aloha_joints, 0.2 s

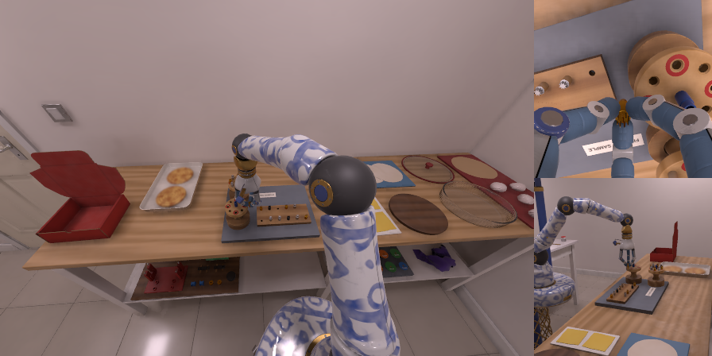R joints -20 30 24 84 -13 68 -12, 474 299 149, 1 1 -100, 54 84 1, 7, tips 0 -12 146, 10 6 146, -10 6 146. Torso joints 514. Base. Camera 23 163 686, 74 11 -66, 15 -99 0
[-0.341, 0.532, 0.414, 1.462, -0.224, 1.179, -0.214, 0.05, 0.000, -0.012, 0.146, 0.010, 0.006, 0.146, -0.010, 0.006, 0.146, 0.514, 0.000, 0.000, 0.000]

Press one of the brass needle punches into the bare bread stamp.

[-0.441, 0.599, 0.417, 1.282, -0.242, 1.294, -0.154, 0.00, 0.000, -0.001, 0.141, -0.003, -0.002, 0.138, 0.002, -0.002, 0.139, 0.514, 0.000, 0.000, 0.000]
